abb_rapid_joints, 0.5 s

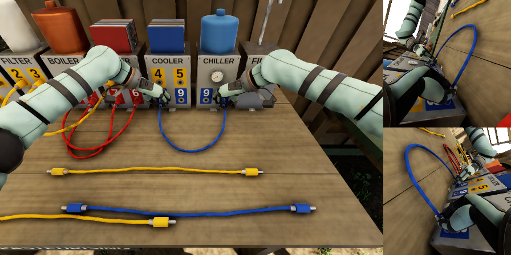R joints 98 53 -70 69 127 -58 -45, 701 -111 45, 37 3 -93, 10 99 7, 7, tips 16 28 104, 19 45 106, 5 50 105. L joints 91 46 -53 60 129 -77 -55, 702 111 45, 36 -10 -93, 11 99 -6, 6, tips 18 -34 103, 16 -51 105, 4 -53 105. Torso joints 111. Base. Head 0 27. Camera 241 -1 392, 71 0 -71, 0 -100 0
T_ROB_R: MoveAbsJ [97.7,52.7,-70.0,69.5,127.3,-57.6,-45.4], vmax, fine, tool0;
T_ROB_R: g_MoveTo 6.5;
T_ROB_R: Set_thumb [15.5,28.4,104.4];
T_ROB_R: Set_index [19.1,45.0,106.0];
T_ROB_R: Set_middle [4.9,50.1,104.9];
T_ROB_L: MoveAbsJ [91.4,45.8,-52.9,59.8,129.3,-76.6,-55.1], vmax, fine, tool0;
T_ROB_L: g_MoveTo 5.8;
T_ROB_L: Set_thumb [18.4,-33.6,102.7];
T_ROB_L: Set_index [16.0,-51.0,104.6];
T_ROB_L: Set_middle [4.0,-53.1,105.4];
Set_torso [110.9];
Set_base [0.0,0.0,0.0];
Set_head [0.0,27.1];

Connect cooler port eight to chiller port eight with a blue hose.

T_ROB_R: MoveAbsJ [97.6,52.0,-69.7,67.6,127.2,-57.9,-46.1], vmax, fine, tool0;
T_ROB_R: g_MoveTo 0.0;
T_ROB_R: Set_thumb [16.4,56.3,91.2];
T_ROB_R: Set_index [15.5,24.8,95.8];
T_ROB_R: Set_middle [4.4,39.1,100.1];
T_ROB_L: MoveAbsJ [91.8,45.0,-52.9,58.0,128.9,-76.6,-55.5], vmax, fine, tool0;
T_ROB_L: g_MoveTo 0.0;
T_ROB_L: Set_thumb [16.1,-55.0,92.5];
T_ROB_L: Set_index [16.5,-33.8,97.4];
T_ROB_L: Set_middle [3.8,-41.6,100.6];
Set_base [0.1,0.0,0.0];
Set_head [0.1,27.2];
